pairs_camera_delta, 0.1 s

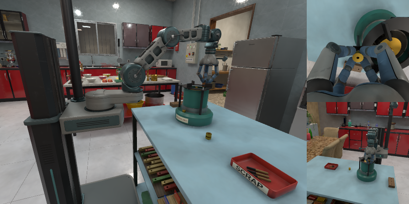R 337 -137 914, -3 96 29, -99 -6 12, 20, tips 0 -20 156, 20 0 157, 0 20 156, -20 0 157. Base. Camera 374, 2 -96 -29

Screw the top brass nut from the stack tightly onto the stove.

position x=+0 y=+5 z=+0 rotation rx=+0.2 ry=+0.1 rz=-0.4 grip=-14 thumb thumb_x=+0 thumb_y=+10 thumb_z=-5 index index_x=-20 index_y=+1 index_z=-11 middle middle_x=+0 middle_y=-19 middle_z=-11 ring ring_x=+20 ring_y=+1 ring_z=-11 | base forward=+0 left=+0 turn_left=+0.0
